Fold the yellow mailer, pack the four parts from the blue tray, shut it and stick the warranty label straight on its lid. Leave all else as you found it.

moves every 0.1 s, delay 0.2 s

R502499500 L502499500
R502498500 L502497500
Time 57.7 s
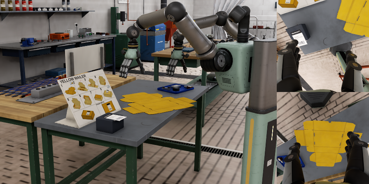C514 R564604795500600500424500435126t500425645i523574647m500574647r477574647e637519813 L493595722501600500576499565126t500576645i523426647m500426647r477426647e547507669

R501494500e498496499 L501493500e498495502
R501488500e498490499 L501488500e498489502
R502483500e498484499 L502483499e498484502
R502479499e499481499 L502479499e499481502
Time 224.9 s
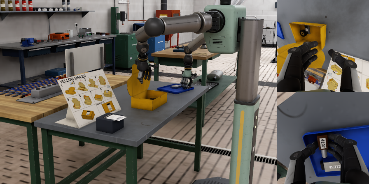C514 R600662929500600500426500433022t500480644i523520646m500520646r477517645e646540896 L509611766503591540450537421030t500525645i523478646m500477647r477477647e520526665

hold
R500498499
R500487499
R500474500500499500500
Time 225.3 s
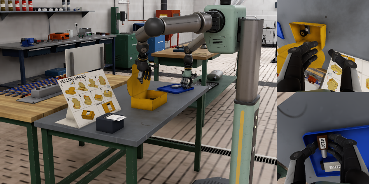C514 R600662929500600500426500433022t500480644i523520646m500520646r477517645e646540896 L509611766503591541450537421030t500525645i523478646m500477647r477477647e520526665

R500459500500497500500
R500450498500496500500
R495451491500496500500
R489460484500496500500
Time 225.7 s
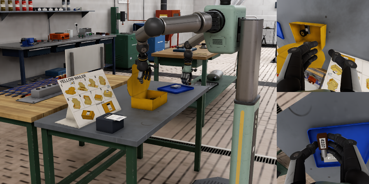C514 R600646929500600500428500430022t500480644i523520646m500520647r477517645e653531898 L509611766503591540450537421030t500525645i523478646m500477647r477477647e520526665

R480471474500496500500
R474482467
R475491467499498499500e482496500
R479496472499498500500e483498500
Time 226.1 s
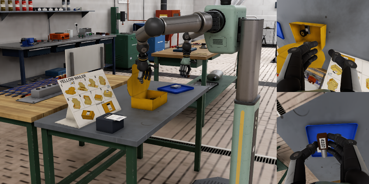C514 R592633919500600500432500427022t500480644i523520646m500520647r477517645e654527898 L509611766503591540450537421030t500525645i523478646m500477647r477477647e520526665

R482498475500498500500e485500499
R482499474e482501499
R483499475500499500500
R482499475
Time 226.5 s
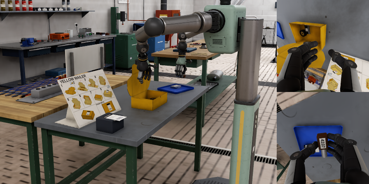C514 R584633908500600500434500425022t500480644i523520646m500520647r477517645e648526898 L509611766503591541450537421030t500525645i523478646m500477647r477477647e520525665

R481498475499498500500
R482499475
R482499475500499501500
R482498475500499501500
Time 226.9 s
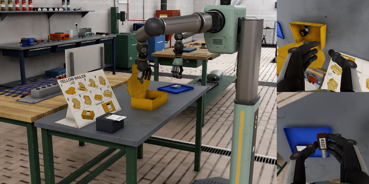C514 R575632897501600499436500423022t500480644i523520646m500520647r477517645e641527897 L509611766503591540450537421030t500525645i523478646m500477647r477477647e520526665

R482498475500498500500
R482499475
R481499474500498500500e476500494
R481498475e476499493
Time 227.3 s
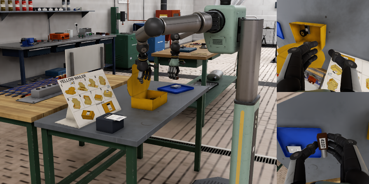C514 R567632887500600499437500422022t500480644i523520646m500520647r477517645e632529895 L509611766503591541450537421030t500525645i523478646m500477647r477477647e520526665

R482498476500499500500e476502492
R483499475500499501500e478502492
R483500475500498501500
R482498476500498500500
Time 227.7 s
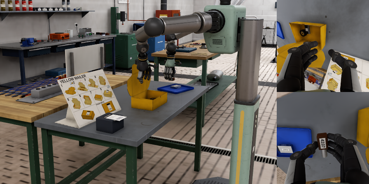C514 R559632877500600500439500421022t500480644i523520646m500520647r477517645e625528893 L509611766503591541450537421030t500525645i523478646m500477647r477477647e520525665

R482498475
R482499476500499500500
R482499476500498501500
R483498476
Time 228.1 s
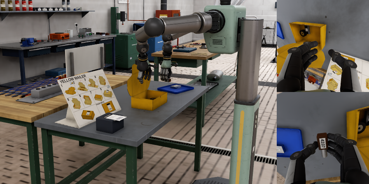C514 R551632866500600500440500420022t500480644i523520646m500520647r477517645e615530889 L509612766503591541450537421030t500525645i523478646m500477647r477477647e520526665

R483498476500499500500
R483499476500498500500
R482499475
R482498476500499500500e477500482
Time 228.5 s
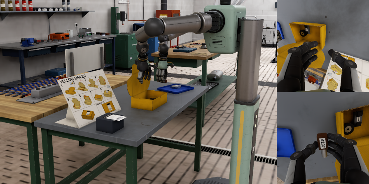C514 R543632856500600500442500418022t500480644i523520646m500520647r477517645e606531884 L509611766503591541450537421030t500525645i523478646m500477647r477477647e520526665

R482498476500498500500e475498480
R482499476
R483499475500499501500
R483498476500499501500
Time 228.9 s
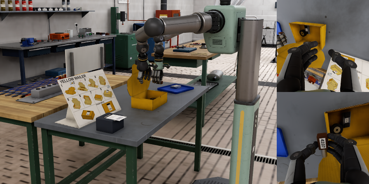C514 R533632844501600500445500417022t500480644i523520646m500520647r477517645e594532874 L509612766504591541450537421030t500525645i523478646m500477647r477477647e520526665

R483498476500498500500
R482499475
R483499476500499500500t500509497m500491497r500496499
R483499476500498501500
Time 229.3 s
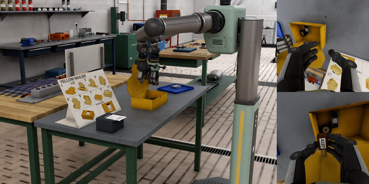C514 R525631833500600500446500416022t500480644i523520646m500520647r477517645e585533864 L509612766503591541450537421030t500525645i523478646m500477647r477477647e520526665

R483499476e482493473
R483500477500498500500e480491468
R482508476500497500500
R484517477500495500500
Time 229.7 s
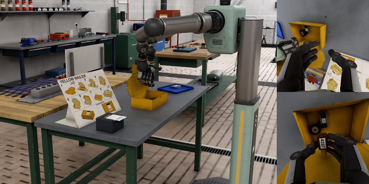C514 R518631824500600500448500415022t500480644i523520646m500520646r477517645e579532856 L509611766503591541450537421030t500525645i523478646m500477647r477477647e520526665

R491513486
R498503497500499501500
hold
hold
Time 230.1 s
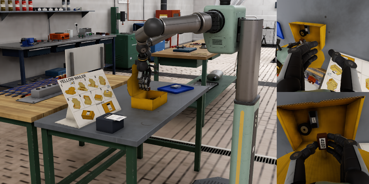C514 R511636816501600500452500412022t500480644i523519646m500520646r477517645e573534843 L508612765504591541450537422030t500525645i523478646m500477647r477477647e520526665

hold
hold
R502516500
R502532500
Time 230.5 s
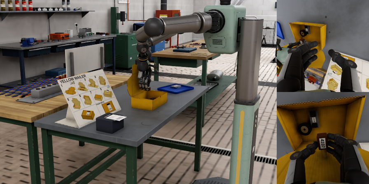C514 R512636816500600500452500412022t500480644i523519646m500520646r477517645e573534843 L509611766503591541450537422030t500525645i523478646m500477647r477477647e520526665

R502538501
R502536501
R502532501
R502526501
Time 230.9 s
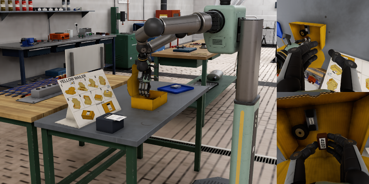C514 R512650816500600500452500412022t500480644i523519646m500520646r477517645e573541839 L509612766504591541450537421030t500525645i523478646m500477647r477477647e520526665

R502519500
R503514500t500507498i500496499m500494498r500497499
R503509500t500502500i500499500m500498499r500499500
Rt500499501i500500501m500499500r500501500
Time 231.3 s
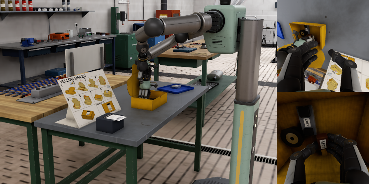C514 R511660817500600500452500412022t500481643i523519646m500521647r477516645e574550831 L509611766503591541450537422030t500525645i523478646m500477647r477477647e520526665

Rt500499500i500501500m500501500
Rr500502500
Rt500499499i500502499m500502500r500502500
Rt500497500i500503500m500503500r500504501
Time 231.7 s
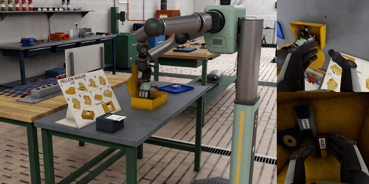C514 R512662816500600500453500412025t500478645i523521646m500521646r477517645e574551831 L509612766504591541450537422030t500525645i523478646m500477647r477477647e520526666

Rt500496500i500503500m500503500r500504500
Rt500497500m500503500r500504500
Ri500502500r500504500
Rt500498500r500503501
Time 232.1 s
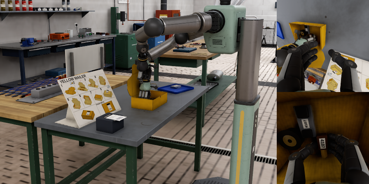C514 R512662816500600500453500412031t500475644i523524646m500524647r477521645e574551831 L509612766504591541450537422030t500525645i523478646m500477647r477477647e520526665

Rr500503501
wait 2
R502497501
R502487501
R502474500
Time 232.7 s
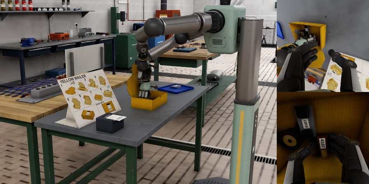C514 R512662816500600500453500412034t500473644i523525646m500525647r477525646e574551831 L509612766504591541450537422030t500525645i523478646m500477647r477477647e520526665

R501460500e496473518
R502452502t500498500i500503500m500502500r500503500
R506452506t500494500i500506500m500506500r500506500
R511460512t500491500i500509500m500509500r500509500
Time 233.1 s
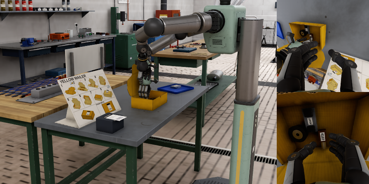C514 R512649817500600500453500412034t500473644i523525646m500525647r477525646e573544837 L509612766504591541450537422030t500525645i523478646m500477647r477477647e520526665

R521473525499497499500t500489500i500511500m500511500r500511500
R529486535500494499500t500488500i500512500m500512500r500511500
R529495534500494500500t500487500i500512500m500512500r500512500
R524498528499496500500
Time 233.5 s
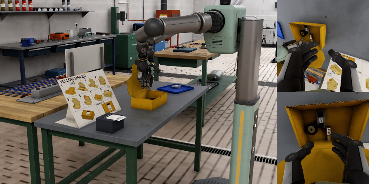C514 R518634824500600500455500411053t500464645i523535646m500535647r477535646e577533852 L509612765504591541450537422030t500525645i523478646m500477647r477477647e520526665

R522500525500497500500i500505500e516494522
R521500524500497500500
R521500524500496500500
R521500525500496500500
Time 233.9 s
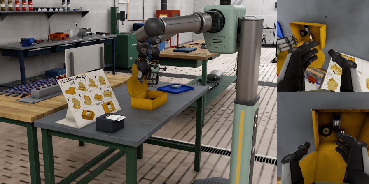C514 R528634837500600500461500408073t500454645i523544646m500545647r477545646e586530866 L509611766504591541450537422030t500525645i523478646m500477647r477477647e520526665

R522500525500497500500
R522500525500497499500
R521500525500497499500
R521499525500497500500
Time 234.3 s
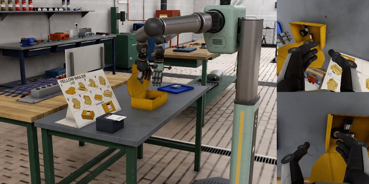C514 R537634847500600500466500406074t500453645i523545646m500545647r477545646e595528875 L509612766504591541450537422030t500525645i523478646m500477647r477477647e520526665

R520499525500496500500
R520500524500496500500e519495513
R519500524500497500500e516493511
R518499525500497500500e518497511
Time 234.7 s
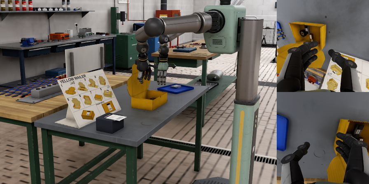C514 R545634858500600500471500404074t500453644i523545646m500545647r477545646e604527883 L509612766504591541450537422030t500525645i523478646m500477647r477477647e520526665

R517499526500496500500e517498510
R517500526500496500500e517498509
R515500526500494500500e514496507
R515500527500492500500
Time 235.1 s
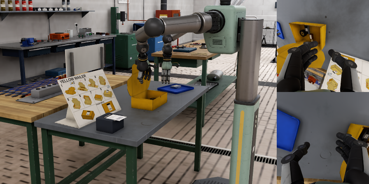C514 R553634870500600499477500403074t500453644i523545646m500545647r477545646e613525888 L509611766504591541450537422030t500525645i523478646m500477647r477477647e520526665

R514499526500491500500
R513500526500490500500
R511500527501490500500
R510499527501491500500
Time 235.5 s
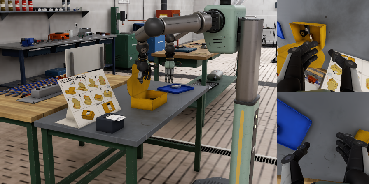C514 R559635881500600499488499401074t500453644i523545646m500545647r477545646e620523892 L509611766504591541450537422030t500525645i523478646m500477647r477477647e520526665

R511499527500491500500
R511500528500490500500
R510500528500490500500
R509500526500491500500
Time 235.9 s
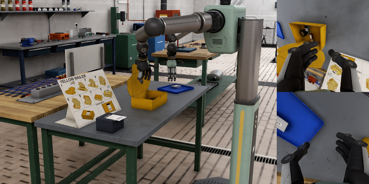C514 R563635893500600500503500400074t500453644i523545646m500545647r477545646e625522893 L509612766504591541450537421030t500525645i523478646m500477647r477477647e520526665

R510499527500491500500
R510499527500491500500
R510499527500491500500
R509500528501490500500
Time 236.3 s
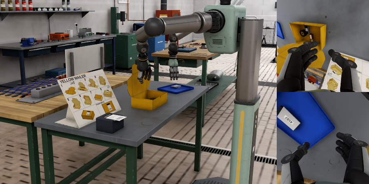C514 R567635907500600499519499402074t500453644i523545646m500545647r477545646e628522895 L509611766503591541450537421030t500525645i523478646m500477647r477477647e520526665

R509500528501490501500e502506501
R509499526500491501500e503510501
R510499527500491500500e499510500
R510500527500490500500e494506499
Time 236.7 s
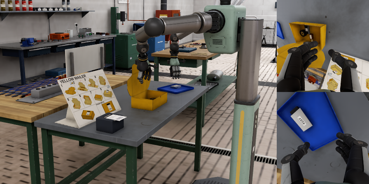C514 R571635918500600500532500405074t500453644i523545646m500545647r477545646e629522895 L509612766503591541450537421030t500525645i523478646m500477647r477477647e520526665

R510501526500490500500
R509500527501490500500
R511506529501487500500e487514496
R511514530500483500500e481523492
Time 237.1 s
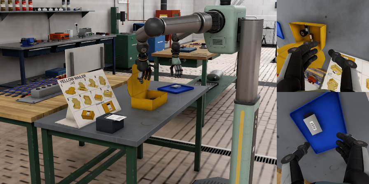C514 R575636931500600499547499412074t500453644i523545646m500545647r477545646e629525895 L509611766503591540450537421030t500525645i523478646m500477647r477477647e520526665

R508526520500481500500e478529489
R503533508501482500500
R501522500501489500500
R501507498
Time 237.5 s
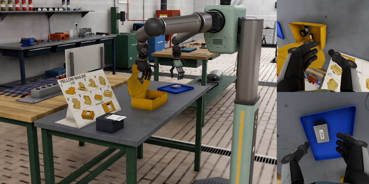C514 R578644940500600499566499425074t500453644i523545646m500545647r477545646e623533892 L509611766503591540450537421030t500525645i523478646m500477647r477477647e520526665

hold
R502498499500500500500
hold
R501499499
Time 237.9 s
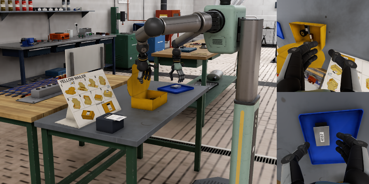C514 R578648940500600500571500430074t500453644i523545646m500545647r477545646e621538890 L509611766503591541450537421030t500525645i523478646m500477647r477477647e520526665

hold
hold
R504515500t500501500i500499500r500499500
R505531501
